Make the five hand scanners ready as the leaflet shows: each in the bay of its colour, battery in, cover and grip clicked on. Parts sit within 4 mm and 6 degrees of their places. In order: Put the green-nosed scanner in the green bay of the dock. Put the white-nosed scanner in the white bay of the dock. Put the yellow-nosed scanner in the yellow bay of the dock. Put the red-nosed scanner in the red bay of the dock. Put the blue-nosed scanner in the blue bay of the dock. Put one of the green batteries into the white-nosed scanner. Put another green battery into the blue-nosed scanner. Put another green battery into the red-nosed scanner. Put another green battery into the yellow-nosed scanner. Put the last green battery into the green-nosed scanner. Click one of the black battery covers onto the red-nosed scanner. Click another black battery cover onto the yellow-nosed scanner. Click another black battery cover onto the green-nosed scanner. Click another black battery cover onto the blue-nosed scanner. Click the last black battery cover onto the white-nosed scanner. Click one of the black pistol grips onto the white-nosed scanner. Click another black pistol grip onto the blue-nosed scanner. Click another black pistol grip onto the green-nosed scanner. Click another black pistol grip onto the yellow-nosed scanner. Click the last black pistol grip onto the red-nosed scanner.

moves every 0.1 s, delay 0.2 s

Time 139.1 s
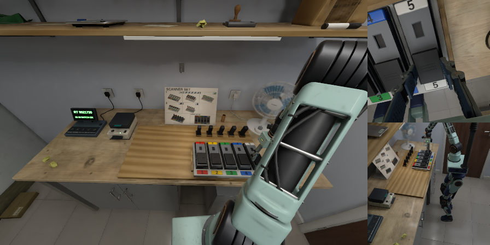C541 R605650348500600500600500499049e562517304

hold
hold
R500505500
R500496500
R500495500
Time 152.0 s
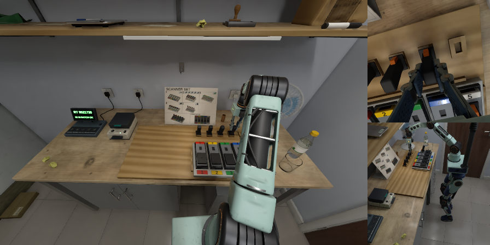C541 R586646406500600499600500499023e555541332

R499483452
R499484448
R499489446
R499494446
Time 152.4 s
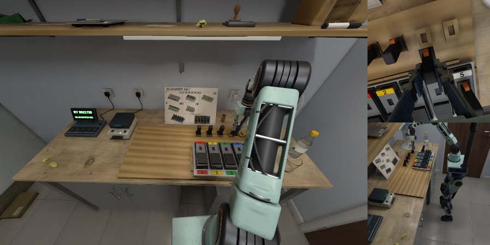C541 R585636393500600500600500499023e553527321

R499497454
R499498465
R499500480
R500500494
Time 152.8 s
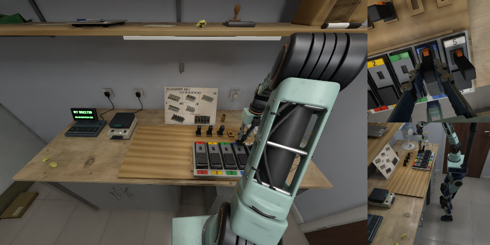C541 R585632370500600500600500499023e550514305

hold
R500500501500500500500
hold
R500501500
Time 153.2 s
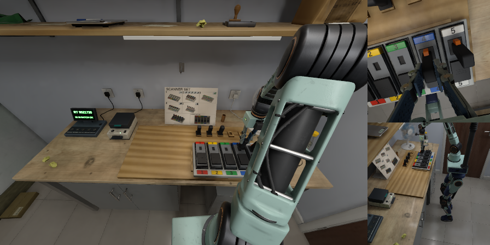C541 R585632365500600499600500499023e549512302

R500505500
R500508500
R501509500
R501508500
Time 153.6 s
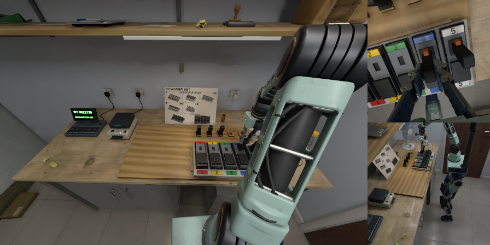C541 R585633365500600500600500499023e549513302

R500507500
R499507500
R499508500
R500509500
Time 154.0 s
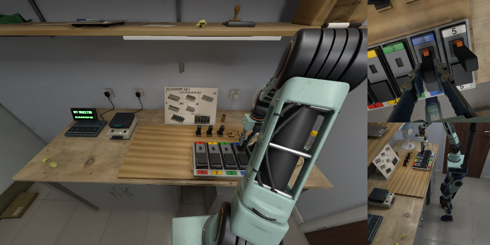C541 R585637365500600500600500499023e550514304

R500513500
R500516500500501500500
R500516500
hold
